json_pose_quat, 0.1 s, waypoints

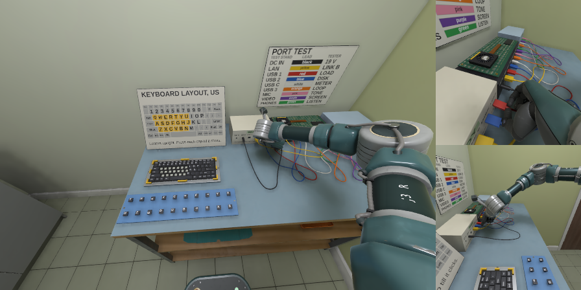R 659 -315 39, 48 3 -88, -4 -100 -5, 0, tips 17 37 106, 19 57 107, 7 43 74, -10 40 66, -21 39 59. Base. Head -4 45. Camera 134 -9 569, 70 -5 -71, -7 -100 0
{"arm": {"position": [0.659, -0.315, 0.039], "rotation": [0.021, -0.969, 0.026, -0.245], "gripper": 0.000, "thumb": [0.017, 0.037, 0.106], "index": [0.019, 0.057, 0.107], "middle": [0.007, 0.043, 0.074], "ring": [-0.010, 0.040, 0.066], "little": [-0.021, 0.039, 0.059]}, "base": [0.000, 0.000, 0.000], "head": [-0.070, 0.786]}

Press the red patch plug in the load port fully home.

{"arm": {"position": [0.663, -0.315, 0.040], "rotation": [0.012, -0.970, 0.023, -0.244], "thumb": [0.017, 0.038, 0.107], "index": [0.019, 0.057, 0.108], "middle": [0.006, 0.043, 0.073], "ring": [-0.011, 0.040, 0.066], "little": [-0.021, 0.039, 0.060]}, "base": [0.000, 0.000, 0.001], "head": [-0.067, 0.786]}
